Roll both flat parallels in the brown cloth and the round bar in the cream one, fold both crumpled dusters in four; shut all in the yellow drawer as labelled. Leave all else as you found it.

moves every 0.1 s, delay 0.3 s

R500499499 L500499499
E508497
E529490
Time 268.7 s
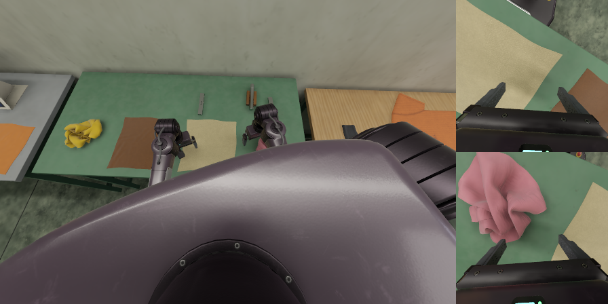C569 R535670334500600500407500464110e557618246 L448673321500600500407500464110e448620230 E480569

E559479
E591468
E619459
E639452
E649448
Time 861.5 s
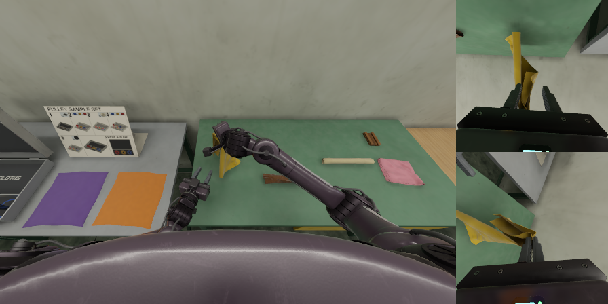C556 R490621359465561571457422546002e586607278 L477650331529524593405500530043e394602242 E500556

hold
hold
R496502498 L491502498500502500500
R491505498 L481505497499504501500
R489505498 L477506497498505501500
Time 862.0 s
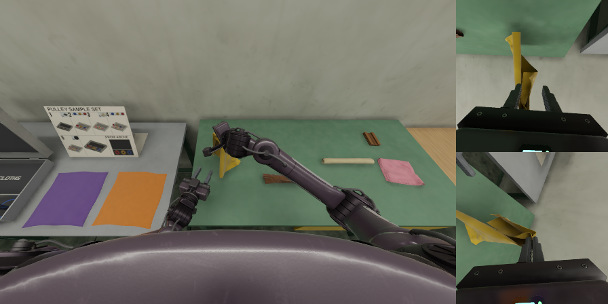C556 R490621359465561571457422546002e586607278 L477650331529524593405500530043e394602242 E500556

R489505497 L478505497498505500500
R489505497 L480504498499505500500
R490505497 L482504498499505501500
R491505497 L485505498499504501500
R490504497 L486504498499504501500
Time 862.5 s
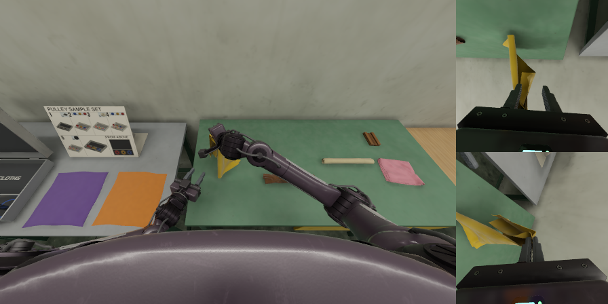C556 R485625358465561571457422546002e584606280 L466653330537527589408500538043e385591242 E500556

R490503497e493498507 L487503498498504501500
R490504496e493498507 L487504499498504501500
R490504496e492499506 L488504499499503501500
R490503497e492499505 L489503499499503501500
R490503497e491499505 L490502500499503501500
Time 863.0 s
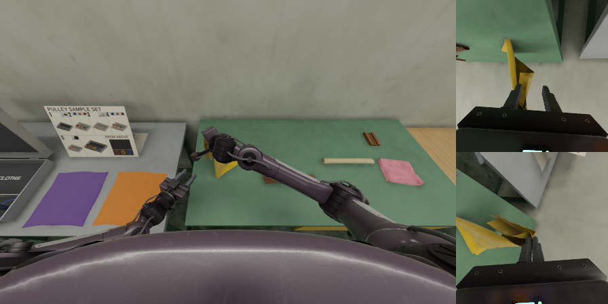C556 R478627357465561571457422546002e581605284 L457656329543530585411500545043e380584242 E500556

R490503496e491499505 L491502500499503501500
R490503496e491499505 L491502500499503501500
R490503496e491499504 L492503501499503500500
R490503496e491499504 L494502501499503500500
R491503497e491499504 L495501501499503501500
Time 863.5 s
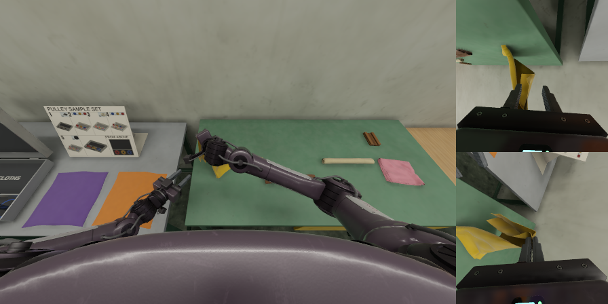C556 R473629356465561571457422546002e577604287 L451658330547532582413500550043e378579243 E500556

R495500498
L500500499
R502499498
hold
hold
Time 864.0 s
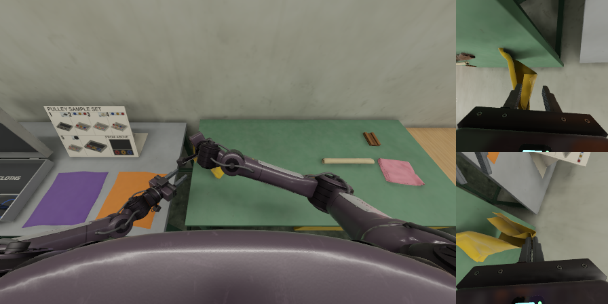C556 R468631355465561571457422546002e574604288 L448659330550534579416500554043e378577243 E500556

hold
R501500499 L501499500
L502499500
hold
hold
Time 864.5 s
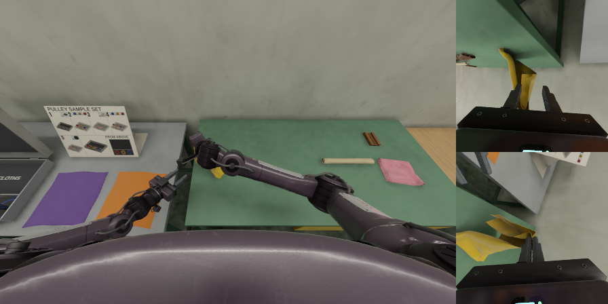C556 R468631355465561571457422546002e574604288 L448659330550534579416500554043e377577243 E500556

hold
hold
hold
hold
hold
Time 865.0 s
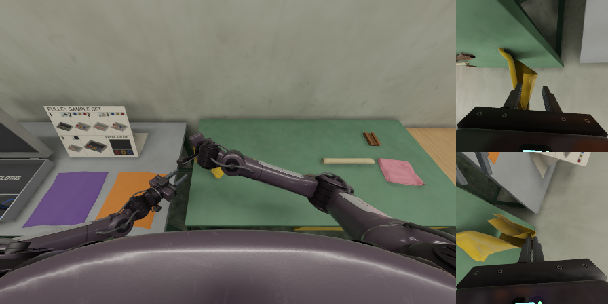C556 R468631355465561571457422546002e574604288 L449659331550534579416500554043e378577243 E500556

hold
L509499501501493500500
L517498502502485500503
L519498502502483500500
L518498502501483499505
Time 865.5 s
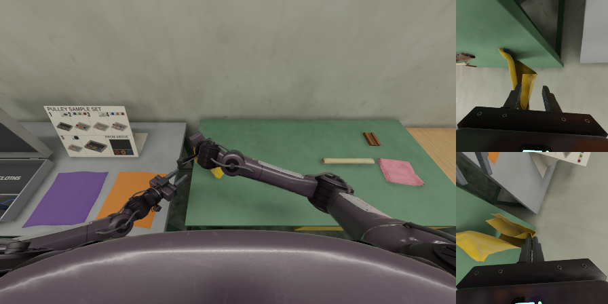C556 R468631355465561571457422546002e574604288 L449659331549534580415500552043e378579243 E500556

L516499502501484499500
L515499502501486500500e522530500
L513499502501487500500e523527501
L511499503501488500504
L510499503501489500500
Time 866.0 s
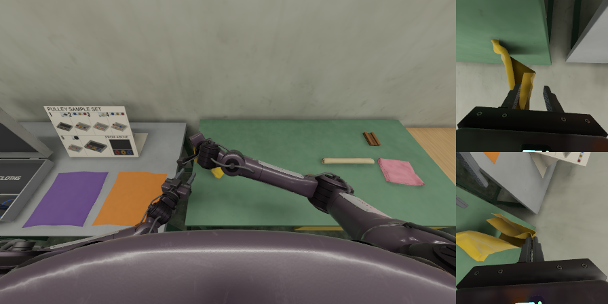C556 R468631355465561571457422546002e573604288 L458659333523531592403500524048e388596241 E500556

L509498504501491500500
L507499504501492500500
L505499504501493500500
L503500505500495500500
L502501508500496500503
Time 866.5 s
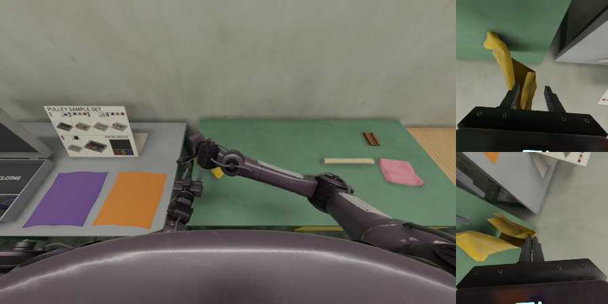C556 R468631355465561571457422546002e573604288 L463658336502529596400500502052e401608241 E500556

L501502511501496500500
L502503512501496500500
L502503511
L501503511499499500500
L500503511
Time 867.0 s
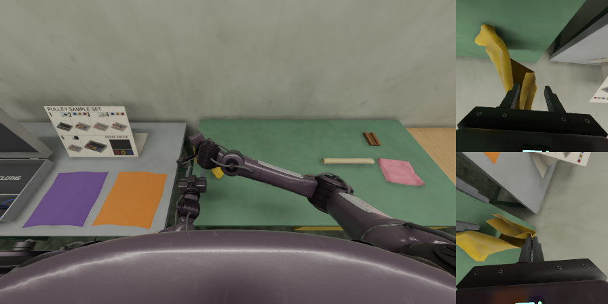C556 R468631355465561571457422546002e573604288 L464660340494529596400500494052e408612243 E500556

L500502510
L501502509
L501502509
L501503508
L500502508e503501509
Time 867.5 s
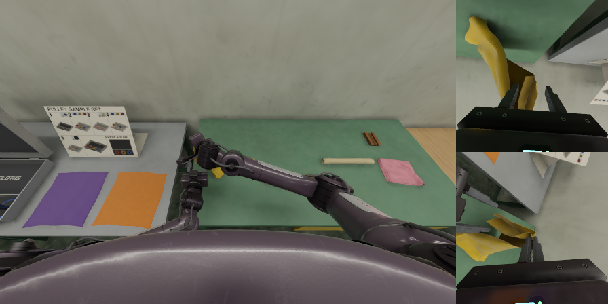C556 R468631354465561571457422546002e573604288 L464662347493529595400500492055e410613245 E500556

L499502508
L500502508
L500502508
L499501507
L500500504
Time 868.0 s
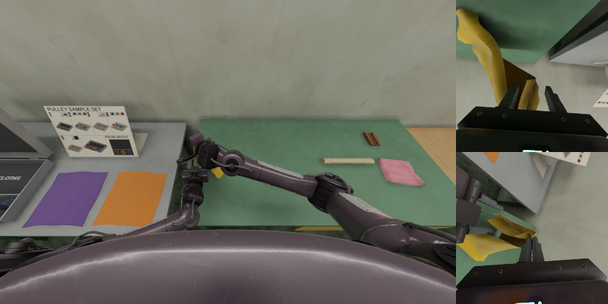C556 R468631355465561571457422546002e573604288 L463663352493529595400500492055e411614249 E500556

hold
hold
hold
L500500498501497500493
L499500498500495500500
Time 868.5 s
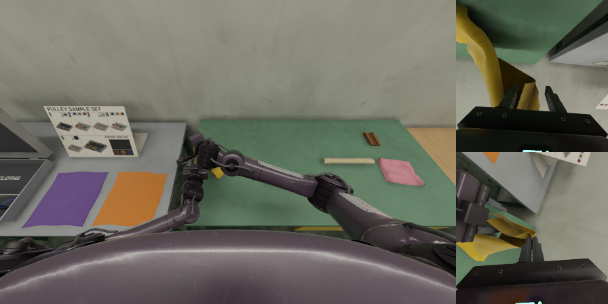C556 R468631354465561571457422546002e573604288 L463664355493529595400500492055e412614250 E500556

L500499499500495500500
L500499499500495500493
L500500499500496501500
L500500499500496501493
L500499499500497500500
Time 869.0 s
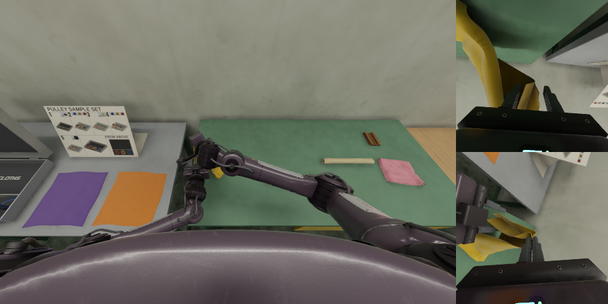C556 R468631354465561571457422546002e573604288 L463664355486529595401500485042e416616249 E500556

L500499498500498500493
L499499498500498500500
L499499499500498500492
L500499499501498500500
L500499498501498500495
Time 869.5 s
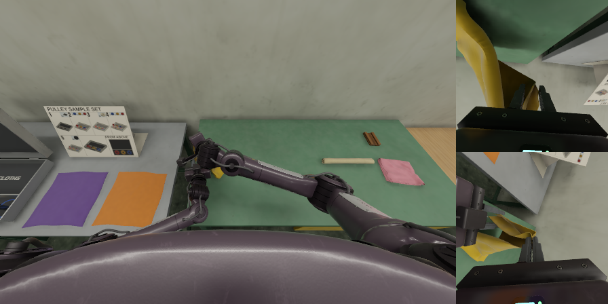C556 R468631354465561571457422546002e573604288 L462664355480529594402500479021e419617250 E500556

hold
L500499498500499500495
L500499498500498500500
L500499499500498500497
L500499499
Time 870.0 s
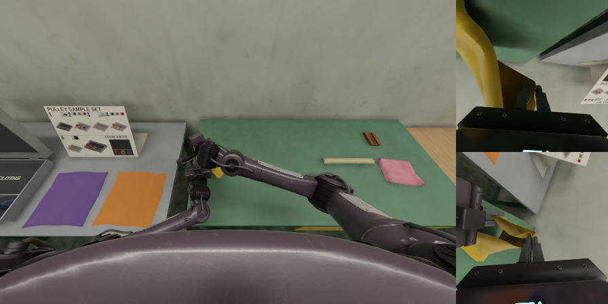C556 R468631354465561571457422546002e573604288 L462664354478529593403500477010e420618249 E500556

L500499499500500500497
L500499498
hold
hold
hold
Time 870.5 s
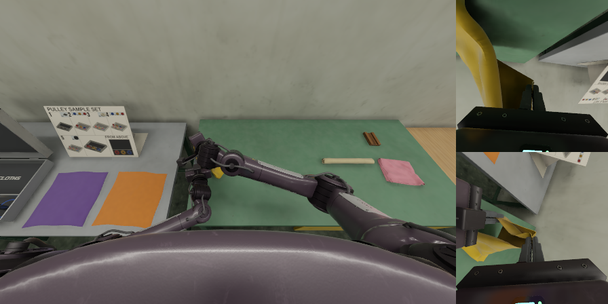C556 R468631354465561571457422546002e573604288 L461664354476529593403500475003e421618249 E500556

hold
R508494498500497500500 L505493498500501502500
R514489497499494501500 L510487498499503505500
R517487497499493501500 L513485497499504506500
R517487497500493500500e512505487 L513485497499505506500e496497506
R516486497500493500500e510504489 L512485497499505507500e495497507
R515487497500493501500e508505489 L510484498499505507500
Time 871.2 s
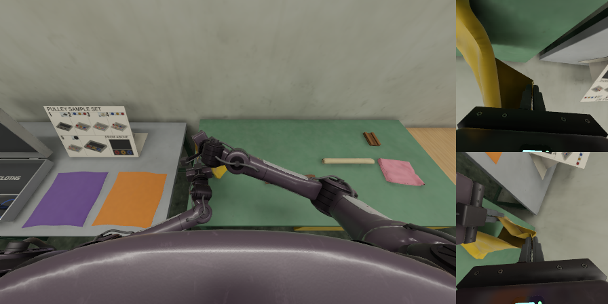C556 R472628354460562568455422544002e578607283 L464661354478529593403496478003e421618250 E500556

R515488497499493501500e506504490 L510485498498506507500
R515488497499493500500e505502493 L510484498498506507500
R514488497500494500500 L509484497498506508500
R514489497500494500500 L509484497499507508500
R515488497500494500500 L508484498499507508500
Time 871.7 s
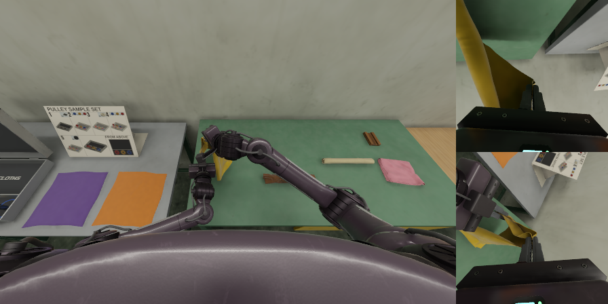C556 R480621353451561562451422538002e583608277 L470653353484530594402482489003e418616252 E500556

R515489497499494500500 L507484498498506509500
R514489497499493500500 L507484498499507510500
R514488498499493500500 L506483498499507510500
R514488498499494500500 L506483498499508511500
R513488497498494500500 L505483498499508512500
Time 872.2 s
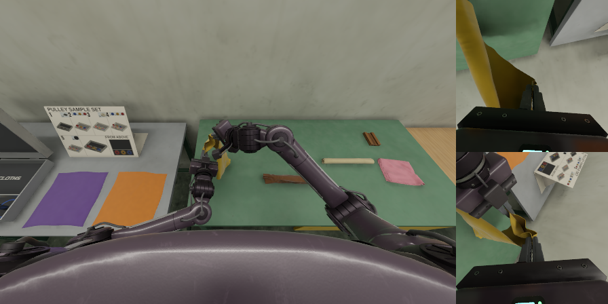C556 R489615352443562554446422532002e586607277 L475643352492531595407465503003e414614254 E500556

R513488497498493500500 L505483498499508512500
R514488497499493500500 L505482498499509512500
R514488497499494499500 L504482498499509513500
R513488497499494499500 L504482498498509514500e489490511
R512490497499494500500e514486507 L504482498498509514500
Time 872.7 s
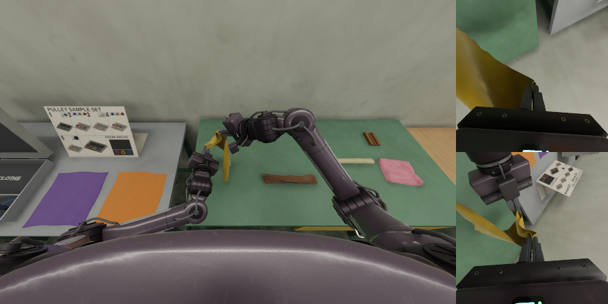C556 R497608351437563545443423527002e591603279 L478634351500532595418445518003e409611257 E500556

R512491497499495500500e519482506 L504483498499509513500
R512492497499496500500e516483504 L505483498499509512500
R511493497499496500500e513487502 L504482498499509513500
R510494497499496500500e511488502 L503481498499508512500
R510494497499496500500e511489501 L503482497500508512500
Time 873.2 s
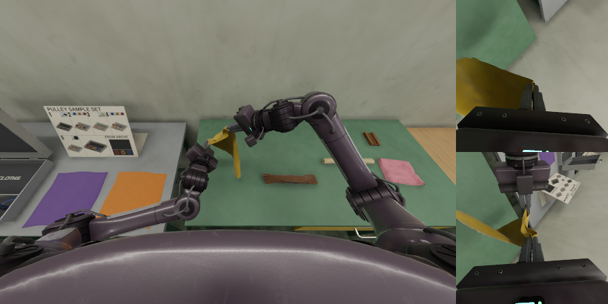C556 R503603350433564538440424523002e598595282 L480625351506536593437429531003e403605261 E500556

R509494497500496500500e510490500 L504482498500509512500
R509495497500496500500e510490500 L503482498500508511500
R509495497500497501500e510490499 L503482497500508511500
R509495497499497501500e509491499 L503482497500509512500
R508496496499497500500e506493499 L504482497500509512500
